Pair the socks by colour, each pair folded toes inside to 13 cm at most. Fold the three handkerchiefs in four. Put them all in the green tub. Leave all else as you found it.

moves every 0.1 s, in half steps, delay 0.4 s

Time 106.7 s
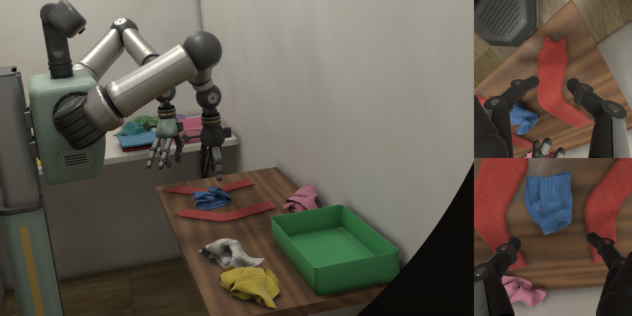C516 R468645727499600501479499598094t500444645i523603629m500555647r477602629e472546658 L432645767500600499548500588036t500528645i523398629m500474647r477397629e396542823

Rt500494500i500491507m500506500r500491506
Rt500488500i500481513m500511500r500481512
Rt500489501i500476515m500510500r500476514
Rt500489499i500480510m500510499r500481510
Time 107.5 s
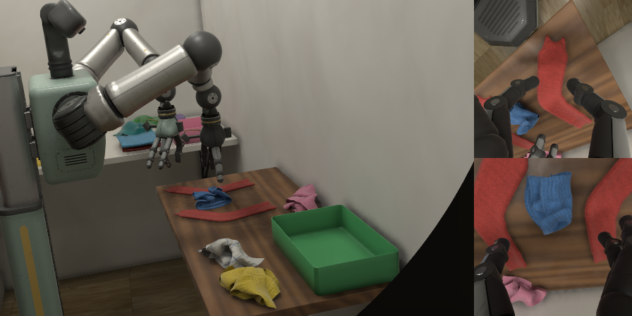C516 R468645727499600501479499598124t500428646i523579644m500570647r477579644e472546658 L432645767500600499548500588036t500528645i523398629m500474647r477397629e396542823

R497500497i500499500
R493504496498498499500t500505502i500497501m500497501r500498501
R487508493498496499500t500502500i500498500m500498500r500498500
R486512492500494500500t500504499i500496500m500496500r500496500
R486514492500494500500i500496500m500496500r500495500
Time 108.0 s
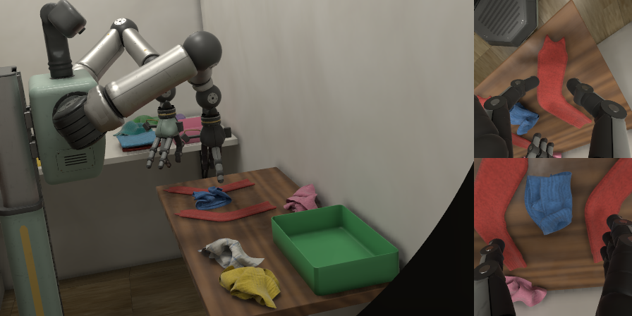C516 R468645727499600501479499598126t500424645i523574647m500573646r477573646e472546658 L432645767500600499548500588036t500528645i523398629m500474647r477397629e396542823

R484516490501492498500t500503499i500496500m500496500r500495500
R484518490501492498500t500503500i500496500m500496500r500495500
R486522490500492500500t500504500i500496500m500496500r500495500
R489524493500492500500t500506500i500494500m500496500r500496500
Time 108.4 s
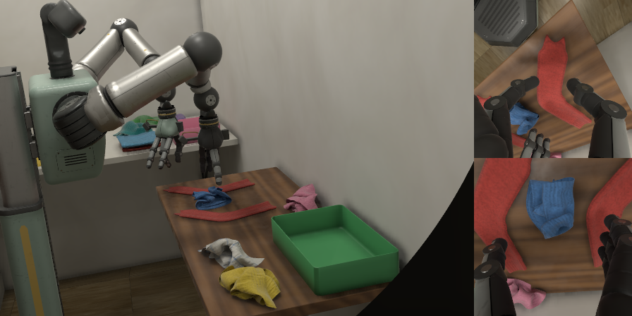C516 R466648726499600500476500597122t500429646i523570647m500569647r477569647e472547658 L432645767500600499548500588036t500528645i523398629m500474647r477397629e396542823

R493524496500492500500t500509500i500497500m500496500r500496500
R497526497t500503500i500497500m500496500r500496500
R499526498500498500500t500501500i500497500m500496500r500496500
R499526498t500501499i500497499m500496500
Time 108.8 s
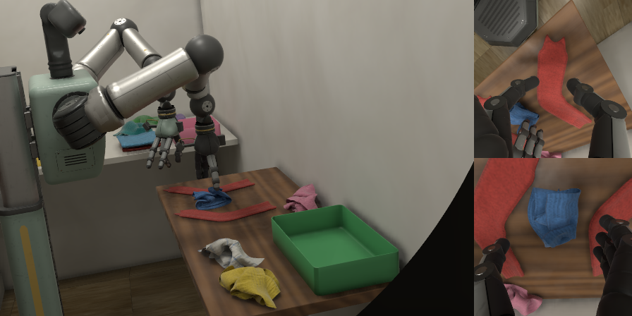C516 R463652725500600500470500595113t500433645i523564647m500563647r477562647e473549659 L432645767500600499548500588036t500528645i523398629m500474647r477397629e396542823

R499528498t500503499i500497499r500498500
R499526498t500504500i500497500
R499524498t500501500i500499500r500499500e501512511
R499522498t500504501i500498500m500497500r500496500
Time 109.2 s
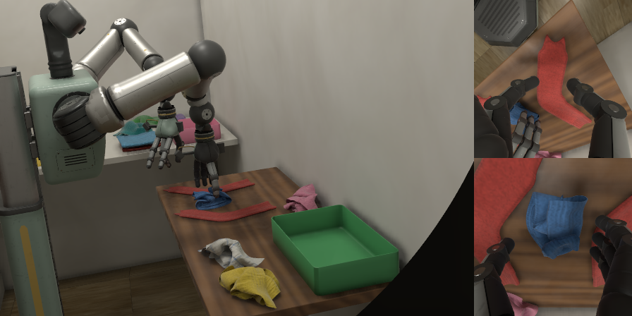C516 R463658725500600500467500594103t500438646i523560647m500558647r477558647e474553660 L432645767500600499548500588036t500528645i523398629m500474647r477397629e396542823

R499518498t500502500i500499500m500499500r500499500
R499512498t500503500i500498500m500499500r500499500
Rt500500499i500499500m500501500r500501500
Ri500500499
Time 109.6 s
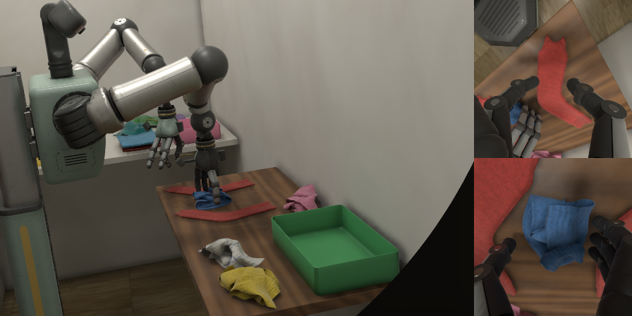C516 R463664725500600500467500594098t500440645i523557647m500556647r477557647e475556662 L432645767500600499548500588036t500528645i523398629m500474647r477397629e396542823

Rt500499500i500501500
Ri500501500
hold
hold
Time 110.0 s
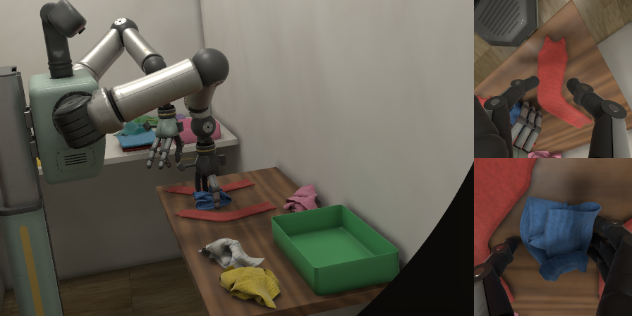C516 R463666725500600500467500594096t500442645i523556646m500556647r477555647e475557662 L432645767500600499548500588036t500528645i523398629m500474647r477397629e396542823

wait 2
R498500499
Rt500501500i500499500
R499502498
Rt500505500i500498500m500499500r500498500
Rt500502500i500498500
R499500498r500499500
Rt500504500i500497500m500498500r500498500
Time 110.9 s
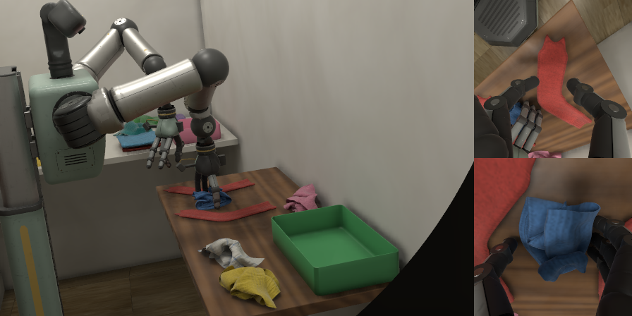C516 R463667725500600500467500594096t500442645i523556646m500556647r477556647e475557662 L432645767500600499548500588036t500528645i523398629m500474647r477397629e396542823

Rt500499500i500499500m500501500r500499500
R501500498t500503500i500497500m500498500r500498500
Rt500499500m500499500
Ri500499500m500501500r500499500
Rt500503500i500498500m500498500r500498500
R498500499t500507500i500496500m500496500r500496500
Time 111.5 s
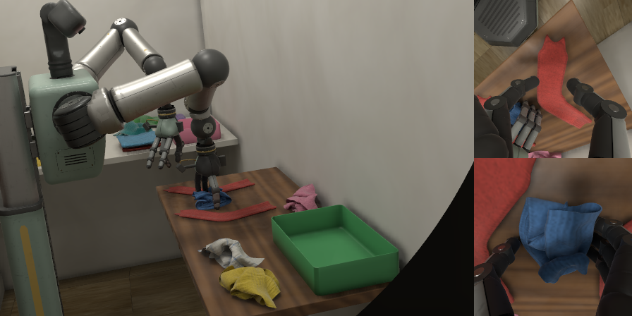C516 R463667725500600500467500594092t500446645i523553646m500555647r477553647e475558662 L432645767500600499548500588036t500528645i523398629m500474647r477397629e396542823

hold
R499500498i500497500r500497500
Rt500504500i500497500m500496500r500496500
Rt500504500i500497500
Rt500504500i500497500m500496500r500496500
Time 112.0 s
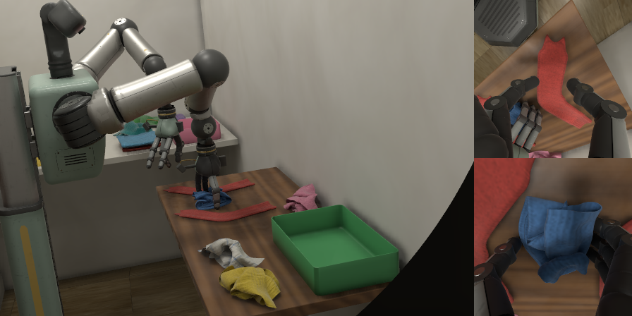C516 R463667725500600500467500594084t500450645i523549646m500552647r477550646e475558662 L432645767500600499548500588036t500528645i523398629m500474647r477397629e396542823

Rt500504500i500497500m500496500r500496500
Rt500504500i500497500m500496500r500496500
Ri500497500m500496500r500496500
Rt500504499i500496500m500496500r500496500
Rt500505499i500495500m500495500r500494500
Rt500506499i500495500m500494500r500494500
Rt500505500i500494500m500494500r500494500
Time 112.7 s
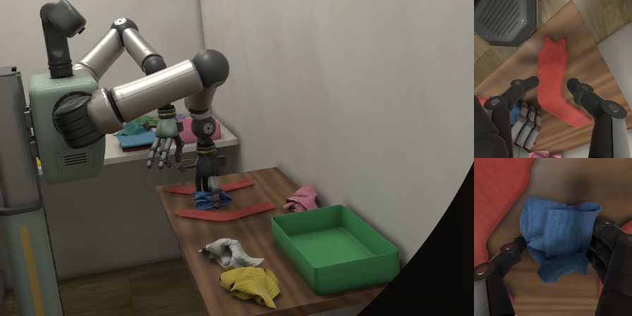C516 R463667725500600500467500594073t500456645i523544646m500547646r477545646e475558662 L432645767500600499548500588036t500528645i523398629m500474647r477397629e396542823

Rt500505500i500494500m500494500r500494500
Rt500505500i500494500m500495500r500495500
Rt500505500i500495500m500495500r500495500
Rt500505500i500495500m500495500r500495500
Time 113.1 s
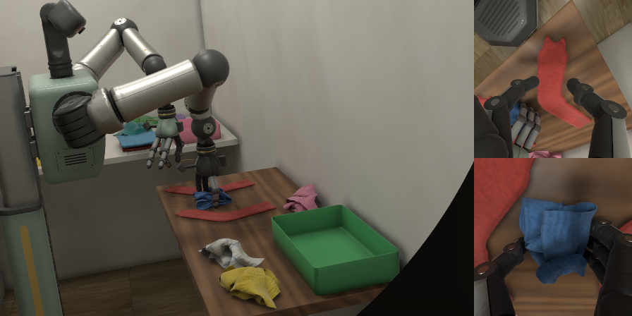C516 R463667725500600500467500594063t500462644i523539646m500542646r477540646e475558662 L432645767500600499548500588036t500528645i523398629m500474647r477397629e396542823

Rt500505500i500495500m500495500r500495500
Rt500505500i500495500m500495500r500495500
Rt500505500i500495500m500495500r500495500
Rt500505499i500495500m500495500r500495500
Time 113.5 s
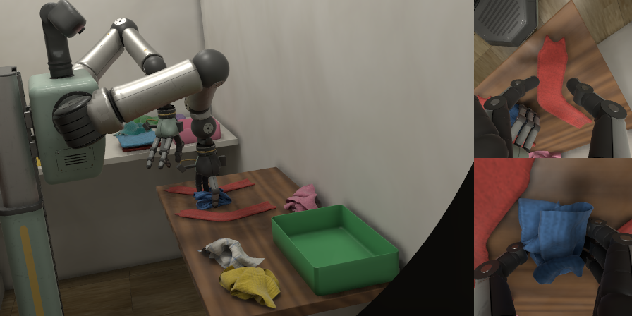C516 R463667725500600500467500594052t500466644i523534646m500537646r477535646e475558662 L432645767500600499548500588036t500528645i523398629m500474647r477397629e396542823

Rt500504499i500495500m500496500r500495500
Rt500504500i500495500m500496500r500495500
Rt500502500
hold
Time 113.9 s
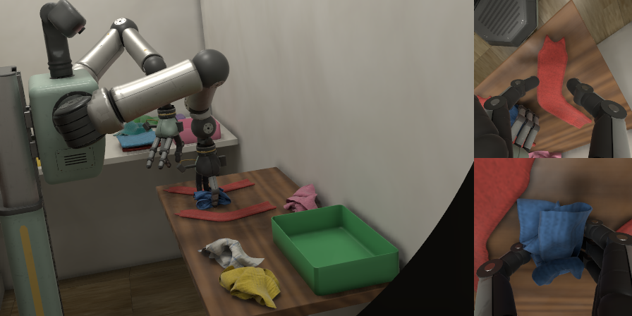C516 R463667725500600500467500594042t500471644i523529646m500532646r477530646e475558662 L432645767500600499548500588036t500528645i523398629m500474647r477397629e396542823

Ri500498500m500498500
hold
Rt500499500
hold
hold
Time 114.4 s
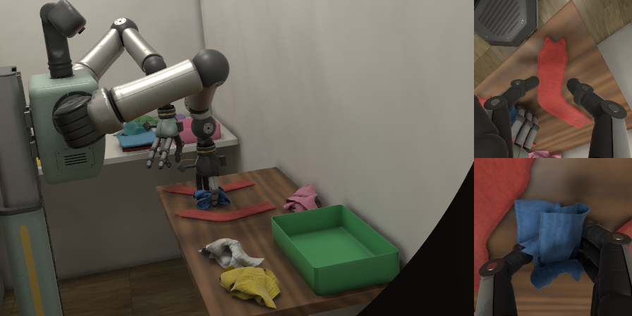C516 R463667725500600500467500594037t500473644i523525646m500528646r477525646e475558662 L432645767500600499548500588036t500528645i523398629m500474647r477397629e396542823

Ri500499500
Rt500499501i500500501m500500501r500500501
R499500498t500501501m500497500r500499500
Rt500502500i500499500m500499500
R499500498t500506499i500496499m500497499r500497499
Rt500507498m500497499r500496499
Ri500496499
Ri500497499m500497500r500497500
Rt500503500i500497500
Rm500498500r500498500
Rt500502500i500497500m500498500r500498500
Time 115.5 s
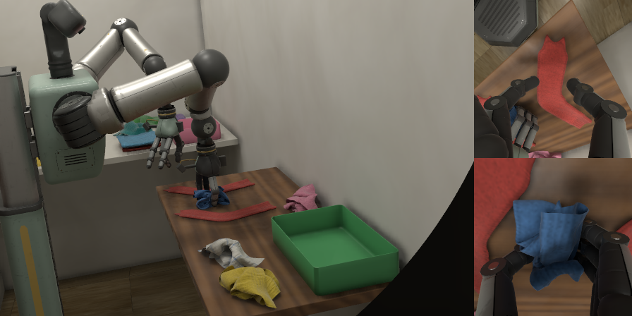C516 R463667725500600500467500594030t500477644i523522646m500525646r477523646e475558662 L432645767500600499548500588036t500528645i523398629m500474647r477397629e396542823

R499500498t500502500m500498500r500498500
Rt500501500
hold
Rt500499500
Rt500499501
Rt500498501m500500501
Ri500500501r500501501
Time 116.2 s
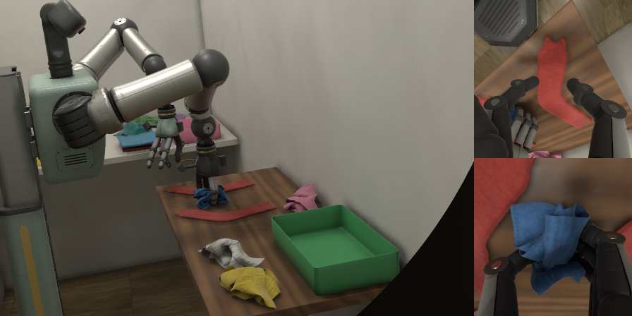C516 R463667725500600500467500594024t500479644i523519647m500521647r477519647e475558662 L432645767500600499548500588036t500528645i523398629m500474647r477397629e396542823

hold
R499502498
Ri500499500
Rr500499500
hold
R499496498
R499486496
R501474496
R501466496
R501462496
R501458496
R501458496
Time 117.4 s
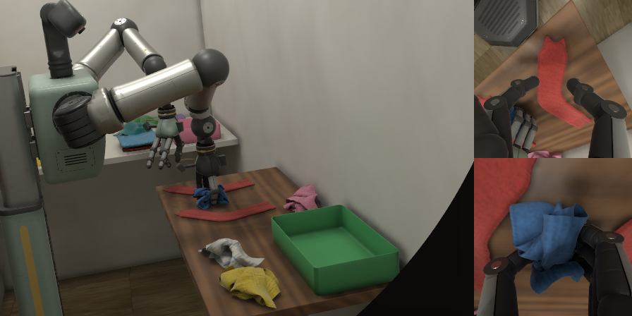C516 R463665724500600500467500594025t500479644i523519647m500521647r477519646e475556661 L432645767500600499548500588036t500528645i523398629m500474647r477397629e396542823

R502460494
R502466494
R501472496
R501482498
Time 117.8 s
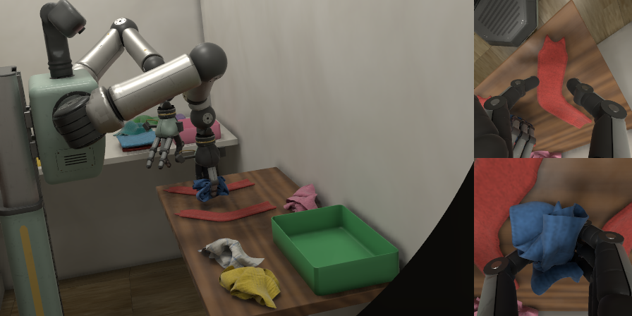C516 R463657724500600500467500594025t500479644i523518647m500521647r477519646e474551659 L432645767500600499548500588036t500528645i523398629m500474647r477397629e396542823

hold
hold
R499498498
hold
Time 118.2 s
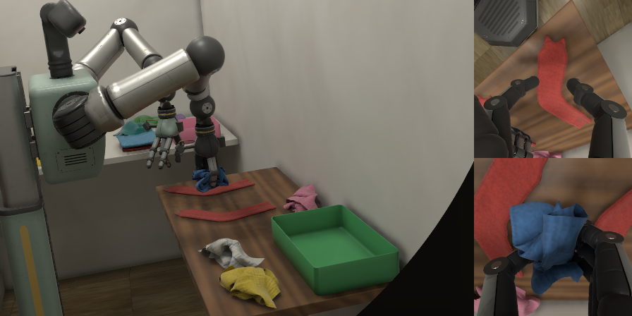C516 R464650723500600500467500594025t500479644i523518647m500521647r477519646e473548657 L432645767500600499548500588036t500528645i523398629m500474647r477397629e396542823

hold
R502496492e497492497
R507492487
R510490484
R508490484
R511490482
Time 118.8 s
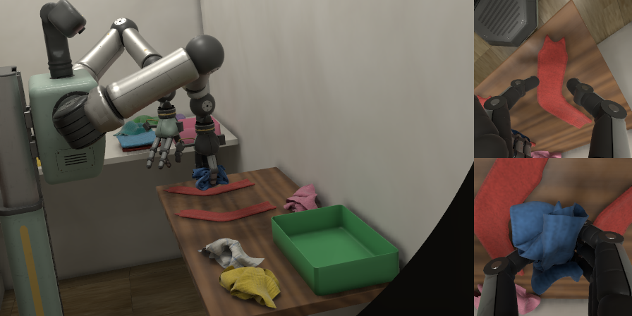C516 R464650723500600500467500594025t500479644i523518647m500521647r477519646e473547656 L432645767500600499548500588036t500528645i523398629m500474647r477397629e396542823

R511488480500502500500
R512488478
R514488477
R517488475
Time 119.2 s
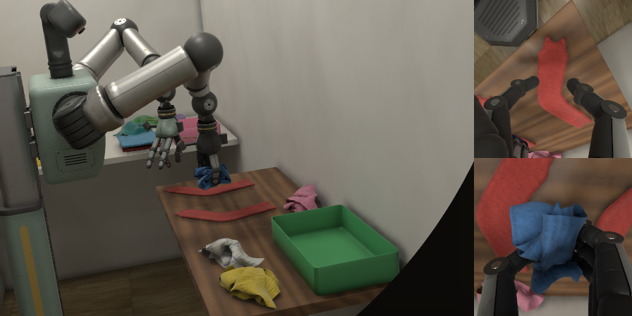C516 R466648720500600500467500594025t500479644i523518647m500521647r477519646e473546653 L432645767500600499548500588036t500528645i523398629m500474647r477397629e396542823

R515486475
R517486473500502500500
R518486470
R519486468
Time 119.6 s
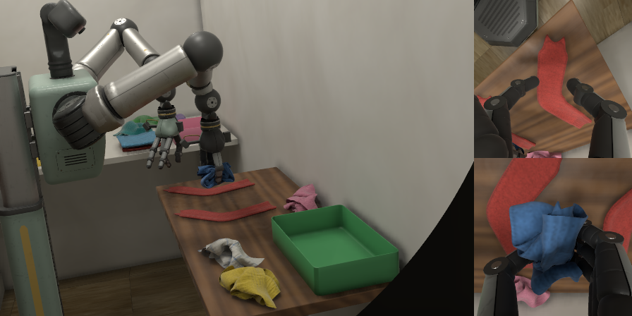C516 R470646715500600500468500595025t500479644i523518647m500521647r477519646e473545647 L432645767500600499548500588036t500528645i523398629m500474647r477397629e396542823

R519488468
R521488466498502499500
R522488464e495492472
R524490463e494492467
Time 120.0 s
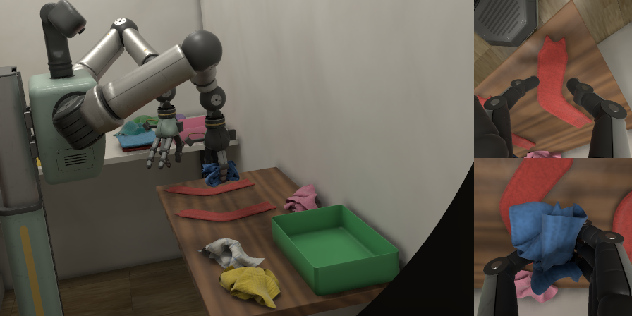C516 R473643710500600500469500595025t500479644i523518647m500521647r477519646e472544641 L432645767500600499548500588036t500528645i523398629m500474647r477397629e396542823

R525492461e495496466
R525494459501502498500
R526496457
R529498454
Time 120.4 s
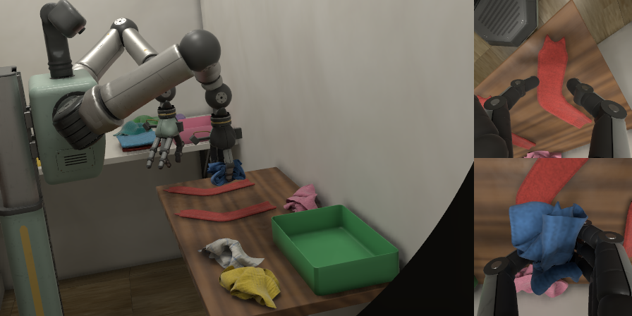C516 R478641703500600499469501595025t500479644i523518647m500521647r477519646e471542634 L432645767500600499548500588036t500528645i523398629m500474647r477397629e396542823

R529498452500502500500
R532498448
R534498443
R536498441e489502462
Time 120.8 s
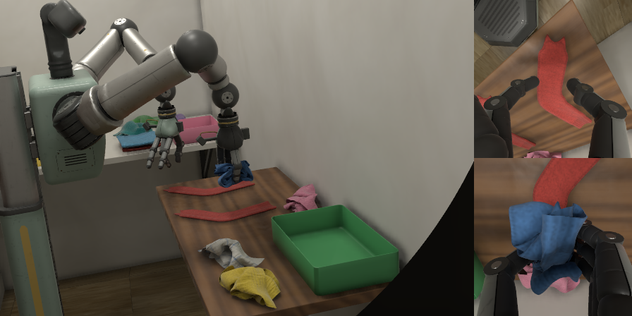C516 R484640694501600500470501595025t500479644i523518647m500521647r477519646e470543625 L432645767500600500548500588036t500528645i523398629m500474647r477397629e396542823

R539498438498502499500e489500464
R542498434e489504462
R540500432500502500500e489510462
R541498430e487508463
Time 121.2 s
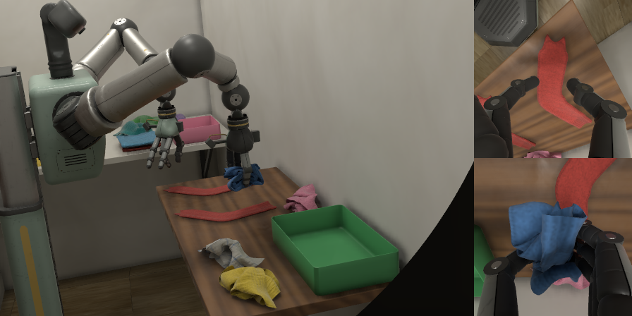C516 R491640683500600500471500596025t500479644i523518647m500521647r477519646e468544616 L432645767500600499548500588036t500528645i523398629m500474647r477397629e396542823

R543498429499502498500e488508468
R543498429499502498500e489508470
R543498429e490508475
R543498429e491508477
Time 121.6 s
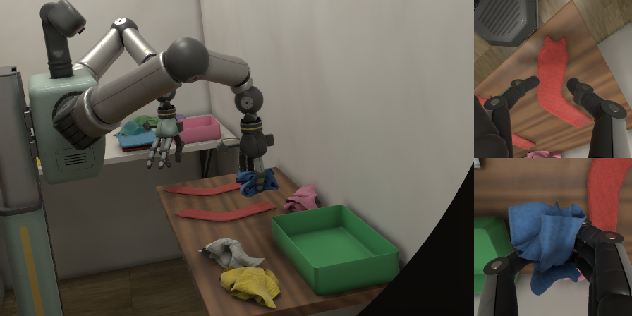C516 R500641669500600500472500596025t500479644i523518647m500521647r477519646e465545607 L432645766500600500548500588036t500528645i523398629m500474647r477397629e396542823

R542498426500502500500e492508481
R539498428
R539498428498502499500
R538496431
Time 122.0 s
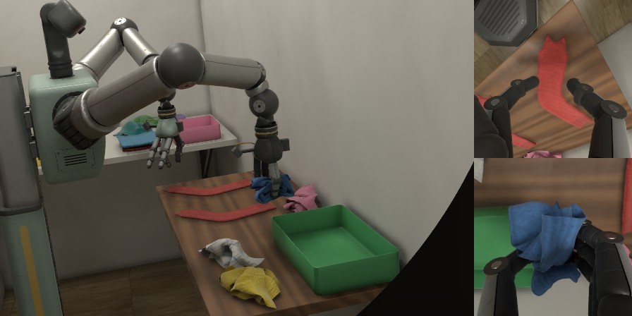C516 R510640653500600500473501596025t500479644i523518647m500521647r477519646e462547601 L432645766500600500548500588036t500528645i523398629m500474647r477397629e396542823

R538498433499502498500
R535498437
R533498438
R530496442e506500508
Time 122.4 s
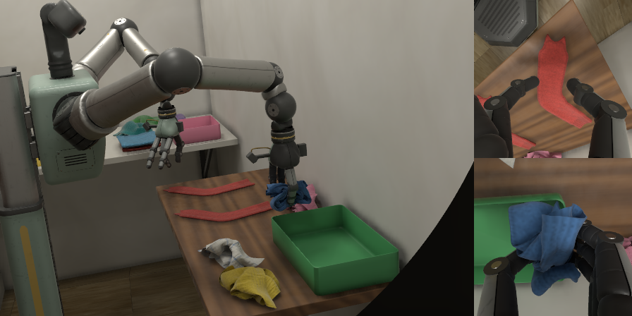C516 R519640637500600500474500597025t500479644i523518647m500521647r477519646e460549597 L432645766500600500548500588036t500528645i523398629m500474647r477397629e396542823

R527496445498502499500
R525496451
R522498454e511520505
R517498457501502498500
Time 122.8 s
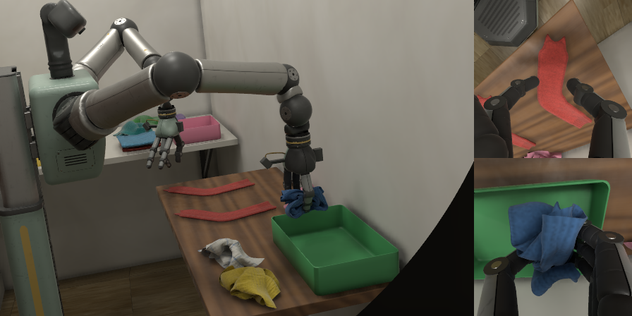C516 R527641624500600500475500597025t500479644i523518647m500521647r477519646e461550596 L432645766500600500548500588036t500528645i523398629m500474647r477397629e396542823

R514498460
R511496464498500499500
R510498470496500499500
R509500471494500498500
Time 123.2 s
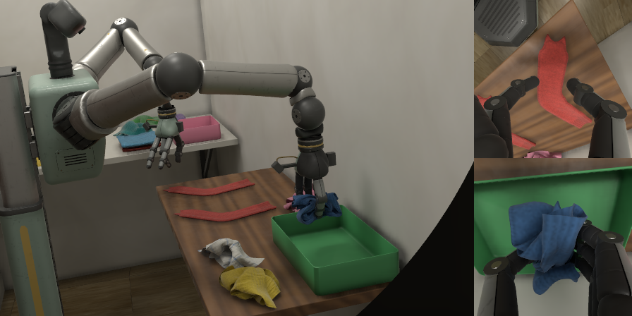C516 R533640613500600499476501597025t500479644i523518647m500521647r477519646e462553597 L432645766500600500548500588036t500528645i523398629m500474647r477397629e396542823

R509500473
R509502473497500497500
R507504475497500497500
R504504476496500499500
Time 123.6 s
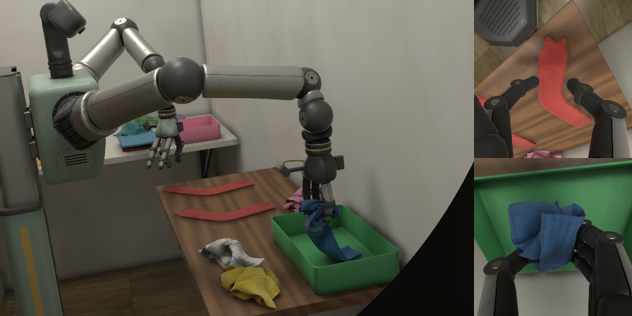C516 R536641604501600498477502597025t500479644i523518647m500521647r477519646e463554598 L432645766500600500548500588036t500528645i523398629m500474647r477397629e396542823

R504504478496500499500e511518507
R505504481496500499500
R505506483496500499500
R504504486496500499500
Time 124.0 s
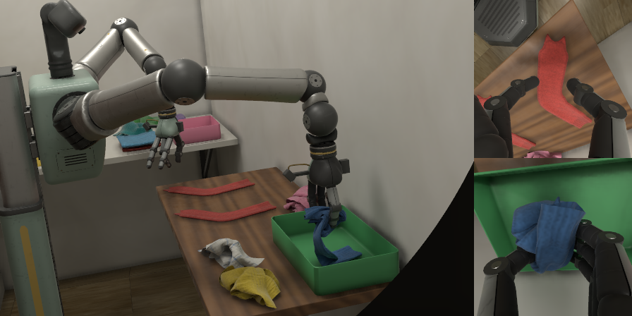C516 R538642599502600496477504597025t500479644i523518647m500521647r477519646e464555599 L432645766500600500548500588036t500528645i523398629m500474647r477397629e396542823

R502504486
R502504486497500497500
R503504488
R501504490
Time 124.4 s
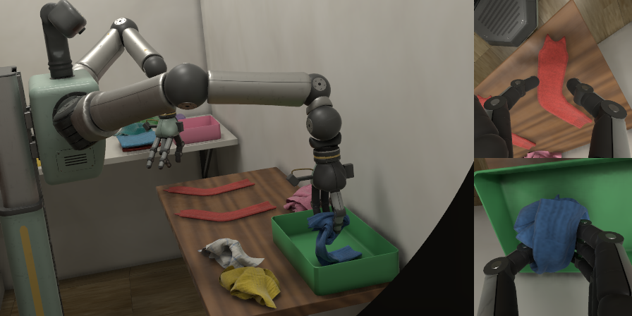C516 R540643595502600493477507597025t500479644i523518647m500521647r477519646e465558600 L432645766500600500548500588036t500528645i523398629m500474647r477397629e396542823

R500504492498500499500
R500504492496500499500
R500502494e507516504
R497502495e507514504
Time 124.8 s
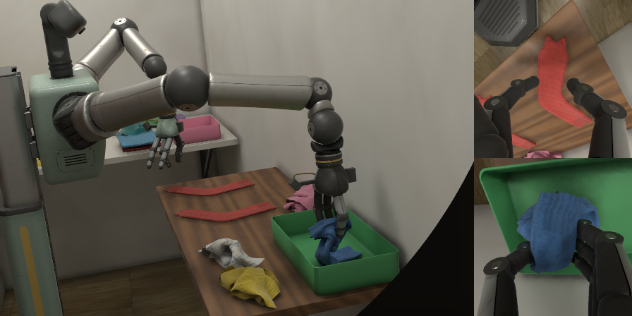C516 R541645592503600492477509597025t500479644i523518647m500521647r477519646e466559599 L432645766500600500548500588036t500528645i523398629m500474647r477397629e396542823

R497502495
R498500499498500499500
hold
hold
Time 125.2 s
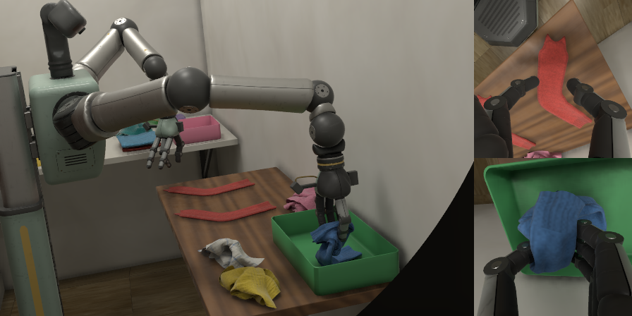C516 R542646590504599490477510597025t500479644i523518647m500521647r477519646e466561599 L432645766500600500548500588036t500528645i523398629m500474647r477397629e396542823

hold
hold
hold
R495496503
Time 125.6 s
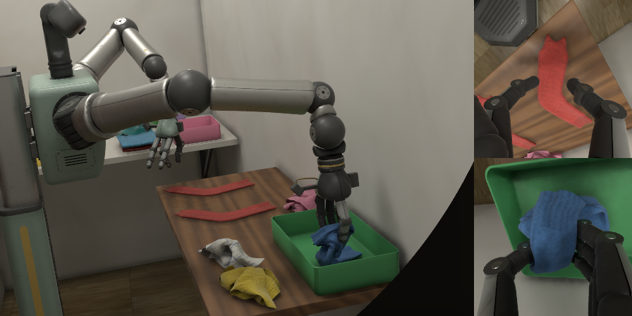C516 R542647590504599489477511597025t500479644i523518647m500521647r477519646e466561600 L432645766500600500548500588036t500528645i523398629m500474647r477397629e396542823

R495496505
hold
hold
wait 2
Rt500503499i500498499m500498499r500499499
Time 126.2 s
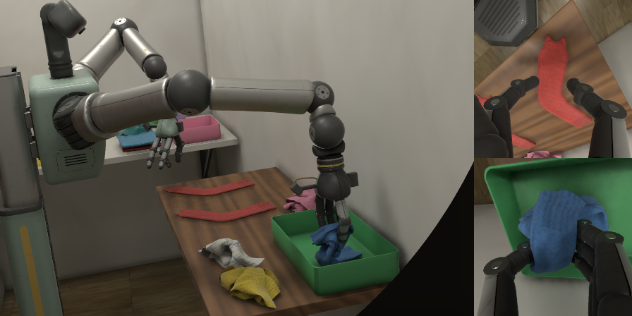C516 R541647590504599489477511597024t500479644i523518647m500521647r477518646e466561599 L432645766500600500548500588036t500528645i523398629m500474647r477397629e396542823

Rt500505499i500497499m500497499r500498499
Rt500506498i500497499m500497499r500497499
Rt500505499
Rt500504499i500497500m500498500r500498500
Rm500498500r500498500
Rt500503500m500498500r500498500
Ri500498500m500498500r500498500
Rt500503500m500498500r500498500
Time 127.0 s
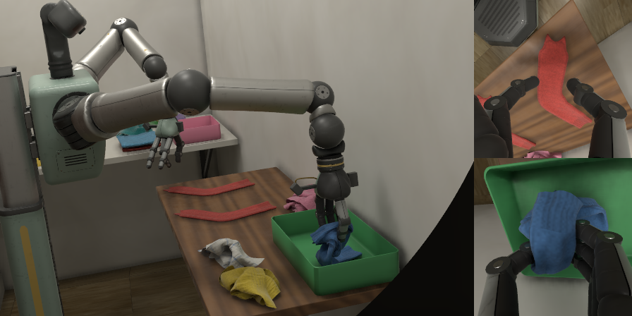C516 R541647590504599489477511597016t500485643i523515646m500518646r477516645e466561599 L432645766500600500548500588036t500528645i523398629m500474647r477397629e396542823

Ri500497500m500497500r500498500
Rt500503500r500498500
Rt500503499i500497499m500497499r500498499
Rt500503499i500497499r500497500
hold
Rm500498500
